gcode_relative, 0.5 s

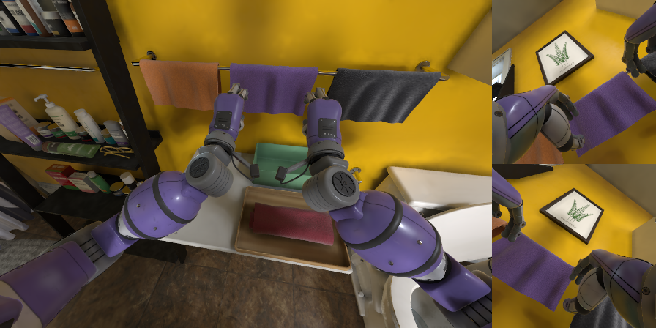R 586 -81 333, 94 3 -33, 33 0 94, 36, tips 15 21 125, 24 72 125, 6 72 125, -10 40 66. L 586 92 332, 94 -3 -33, -33 0 -94, 36, tips 15 -21 124, 24 -72 125, 7 -73 126, -10 -40 66. Base. Head 9 45. Camera 174 13 533, 70 11 -70, 16 -99 0

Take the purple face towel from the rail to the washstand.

T1 G91 G1 X34.3 Y12.5 Z53.4 A0.1 B-13.8 C-1.4 S35.8
T2 G91 G1 X34.5 Y14.3 Z53.4 A0.1 B-13.5 C1.6 S36.0
